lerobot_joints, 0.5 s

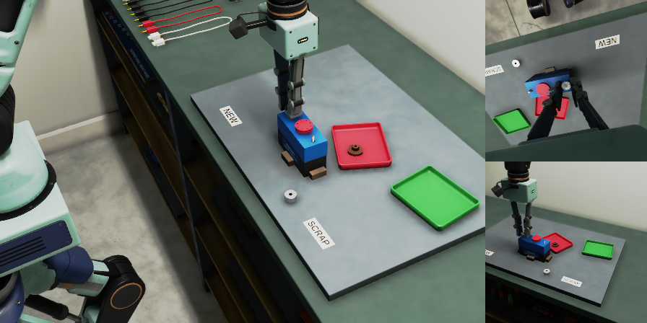R joints 14 26 10 100 -5 54 -1, 520 -57 110, 0 0 -100, 3 100 0, 20. Torso joints 282. Base. Camera 78 -808 761, 31 68 -67, 88 -47 -7
{"j1.pos": 14.3, "j2.pos": 26.2, "j3.pos": 9.8, "j4.pos": 99.6, "j5.pos": -5.3, "j6.pos": 54.5, "j7.pos": -0.8, "grip.pos": 14, "t1.pos": 282.4, "forward.pos": 0.0, "left.pos": 0.0, "turn_left.pos": 0.0}

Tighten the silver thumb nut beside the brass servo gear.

{"j1.pos": 11.8, "j2.pos": 26.2, "j3.pos": 6.6, "j4.pos": 99.6, "j5.pos": -3.5, "j6.pos": 54.3, "j7.pos": 12.6, "grip.pos": 7, "t1.pos": 282.4, "forward.pos": 0.0, "left.pos": 0.0, "turn_left.pos": 0.0}
